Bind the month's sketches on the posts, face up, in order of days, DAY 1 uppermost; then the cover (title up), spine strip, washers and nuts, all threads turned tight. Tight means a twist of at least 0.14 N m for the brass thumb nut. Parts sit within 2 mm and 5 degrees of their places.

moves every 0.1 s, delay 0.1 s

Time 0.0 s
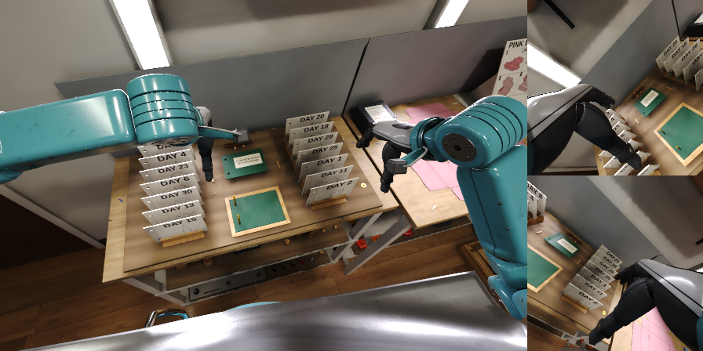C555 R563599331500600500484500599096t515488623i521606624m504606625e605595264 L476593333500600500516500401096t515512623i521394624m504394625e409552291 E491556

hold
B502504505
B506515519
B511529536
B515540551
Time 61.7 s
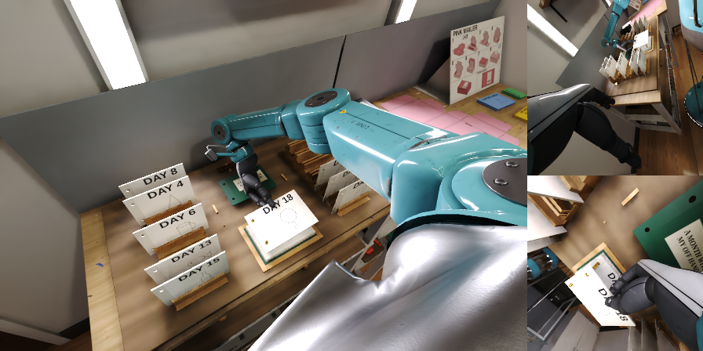C547 R510622342565509424496600508000t516542624i521555625m505553624e533560343 L393580233500600500469500405096t515512623i521394624m504394625e404532143 E458548

R499508499504500494500
R499506500503500496500
R500504500
R500501500500500499500
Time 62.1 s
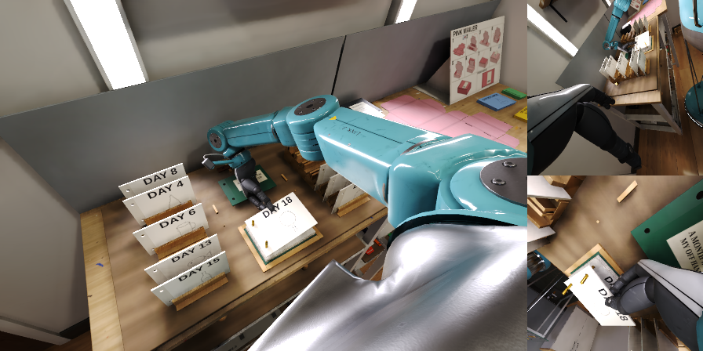C547 R509625342566507425504599513000t516542624i521555625m505553624e529562341 L393580233500600500469500405096t515512623i521394624m504394625e404532143 E458548

R500500500
hold
R500500500501500500500t499503499i500493497m500499499
R500500500503500502500t500501500i500498499m500499500
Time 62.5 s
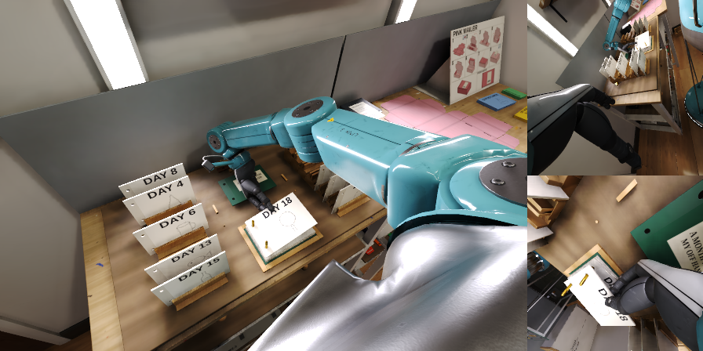C547 R509626342566507425505599513000t516542624i521555625m505553624e528563341 L393580233500600500469500405096t515512623i521394624m504394625e404532143 E458548

R501500500506499504500t500499500i500501500m500501500e514489508
R501500500510499507500i500502500m500501500
R501500499512499510500t500499499i500502500m500502499
R502500498514499512500t500498499i500503500m500502499
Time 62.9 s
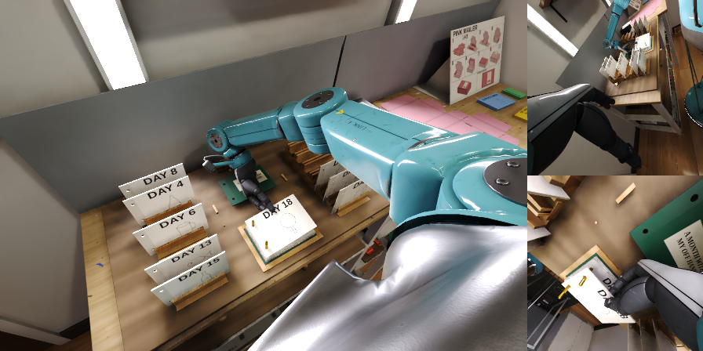C547 R510626342566517427499598522001t516539624i521556625m504555625e534559344 L393580233500600500469500405096t515512623i521394624m504394625e404532143 E458548

R502500498514499512500t500495500i500504500m500504500
R501500498514499512500t499495501m500505501
R501501498514499512500t499496501i500503501
R502501500514500512500t499497501
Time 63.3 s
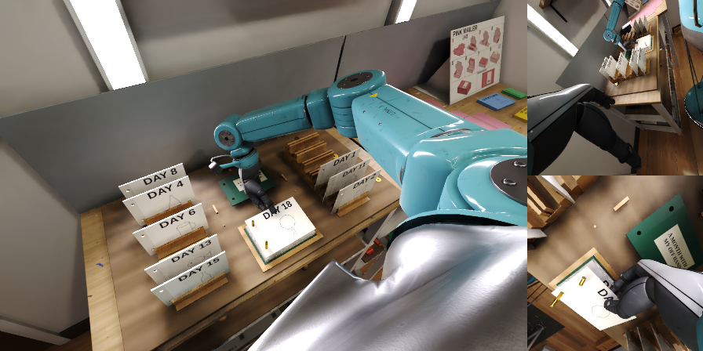C547 R510627341562543435481589541009t516535624i521560625m504560625e548553347 L393580233500600500469500405096t515512623i521394624m504394625e404532143 E458548

R503501503513500512500
R505499514510500510500e521489500
R507495524508500507500e516488500
R505483524507500505500e516489499
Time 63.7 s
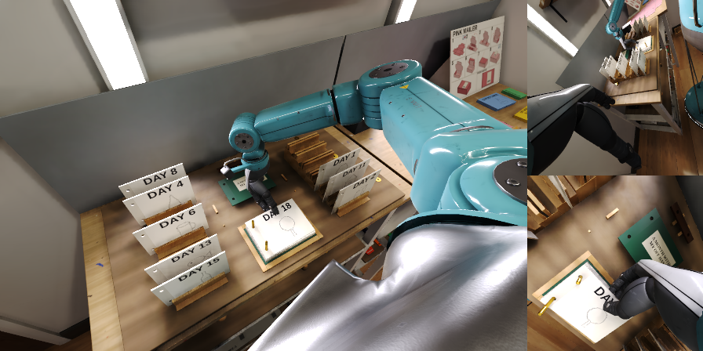C547 R511628344553565445467575557014t515533625i521561626m504562625e560549347 L393580233500600500469500405096t515512623i521394624m504394625e404532143 E458548

R501470515507500504500e515487499
R493463494508500504500
R485463475509500505500
R478468460510500506500
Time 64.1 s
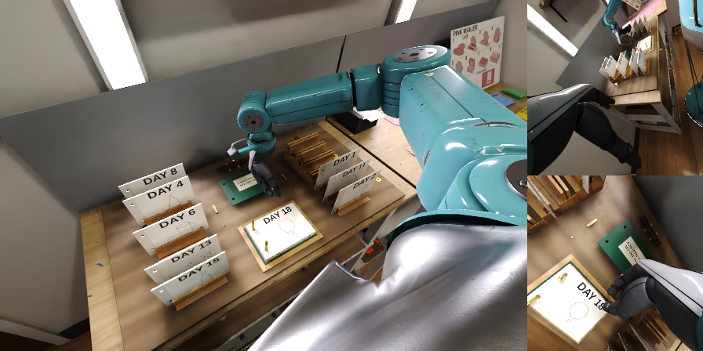C547 R511618350548574453462566565014t515533625i521561626m504562625e566543347 L393580233500600500469500405096t515512623i521394624m504394625e404532142 E458548

R474473452511500507500
R472476449512500507500
R470478449512500507500e463492506
R467485451512500507500e448494504
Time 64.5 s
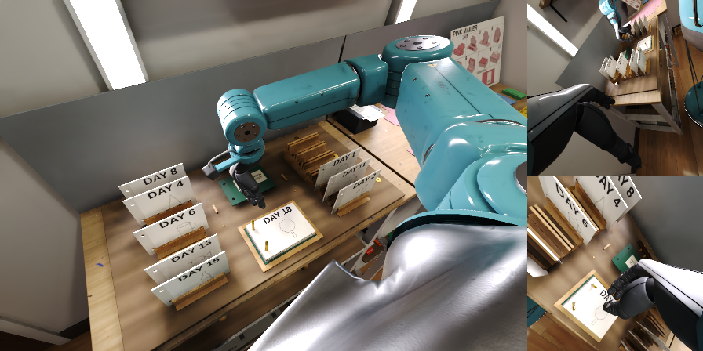C547 R500606331540586467456549575014t515533625i521561626m504562625e562540348 L393580233500600500469500405096t515512623i521394624m504394625e404532143 E458548

R463492453513500507500e435499500
R460499454514500508500e425506492
R458505456514500509500e421502483
R463511460514500510500e423492473
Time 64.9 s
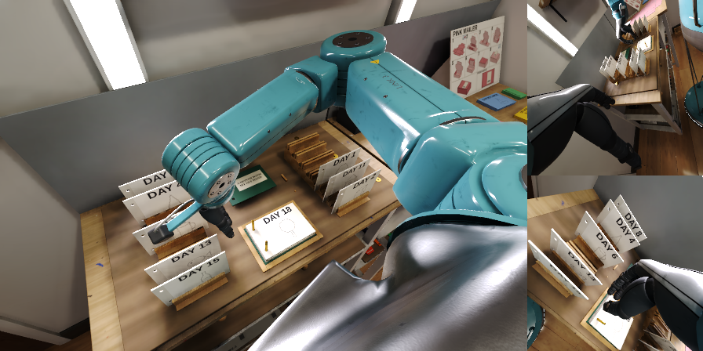C547 R484602311530594486451528582014t515533625i521561626m504562625e535539348 L393580233500600500469500405096t515512623i521394624m504394625e404532143 E458548

R470516467514500509500e431485468
R481521478512500508500e449491471
R491523488508500506500e469504479
R497518495504500503500
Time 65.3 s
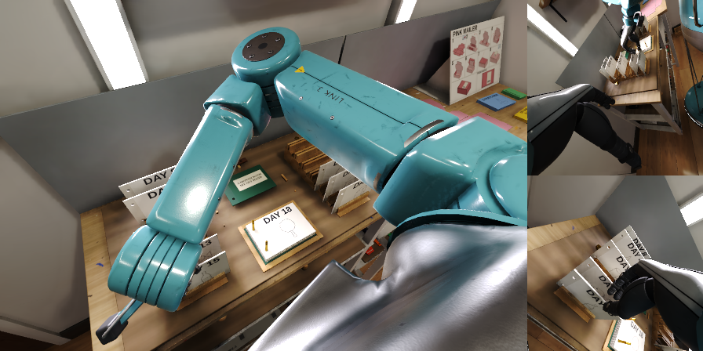C547 R471609298517598506449504586014t515533625i521561626m504562625e506536335 L393580233500600500469500405096t515512623i521394624m504394625e404532143 E458548

R499512499
R500506500
hold
hold
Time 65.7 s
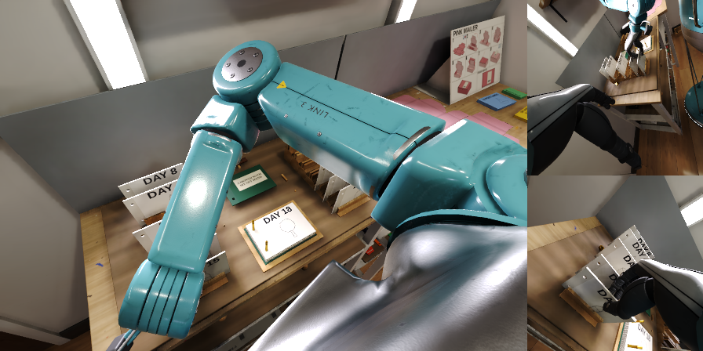C547 R470614297515598509449500586014t515533625i521561626m504562625e502539332 L393580233500600500469500405096t515512623i521394624m504394625e404532142 E458548

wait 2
Rt501511498i500495500m500495500
hold
Rt502511498i500494499m500494499
Ri500494498m500494498
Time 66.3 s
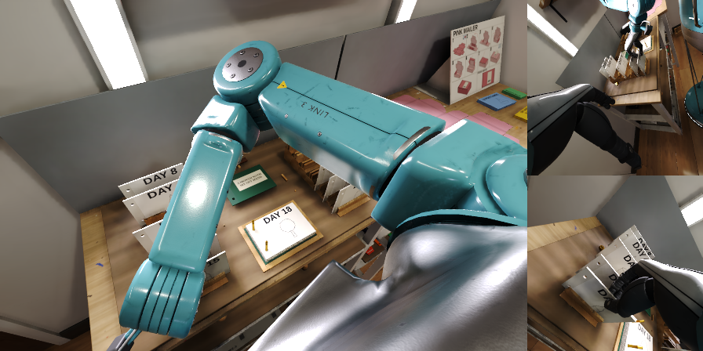C547 R470614297515599509448500586003t516540623i521558626m504558625e502539332 L393580233500600500469500405096t515512623i521394624m504394625e404532142 E458548

Rt501507498i500491497m500493498
Rt501510497i499491497m500493498
Rt501513495i499491496m500493497
Rt501515494i499491496m500492496
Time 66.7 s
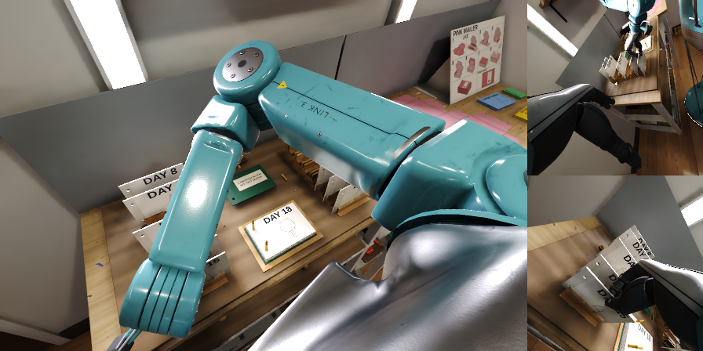C547 R470614297515599509448500586000t516541624i522555625m504555625e502539332 L393580233500600500469500405096t515512623i521394624m504394625e404532142 E458548

Rt502517493m500491495
Rt502518492
hold
hold
R500494500
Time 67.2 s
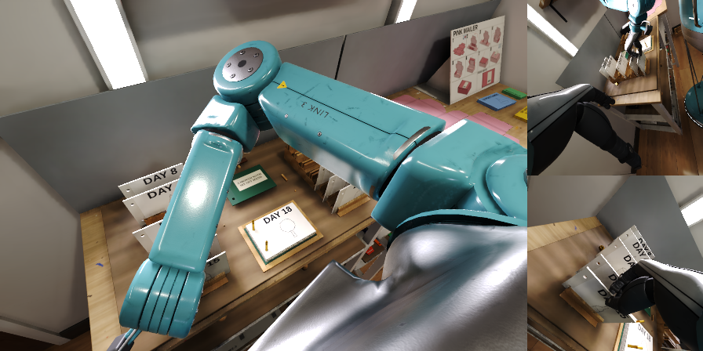C547 R470614297515599509448500586000t516542623i521555625m503554625e502539332 L393580233500600500469500405096t515512623i521394624m504394625e404532142 E458548

R500485501499501500500
R501471504496501498500
R503459508493500495500e520462512
R506451514488500492500e532451514
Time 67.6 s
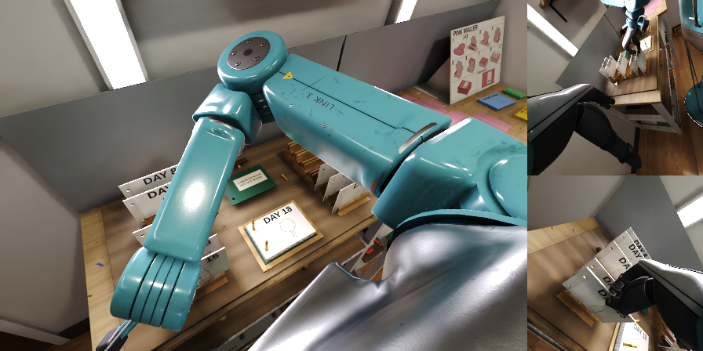C547 R470607297516599506449503586000t516542623i521555625m503554624e505535334 L393580233500600500469500405096t515512623i521394624m504394625e404532143 E458548

R511451518484500490500e547460520
R521467527481500489500
R531487536479500488500
R539504542478500487500
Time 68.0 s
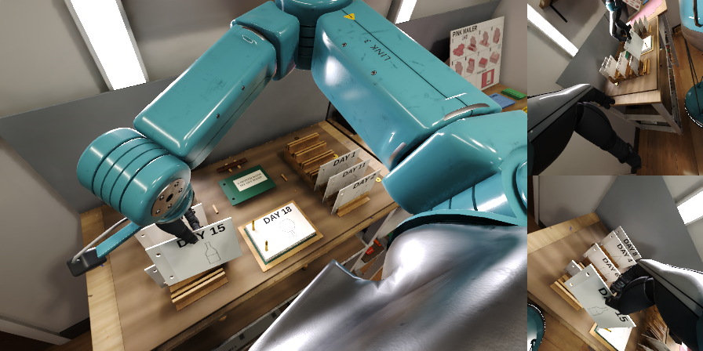C547 R476589305529595485451528583000t516542623i522556625m503554624e524520343 L393581233500600500469500405096t515512623i521394624m504394625e404532143 E458548

R543513544477500486500
R543517544477500486500
R540519542477499486500
R532523536477499486500e516518501
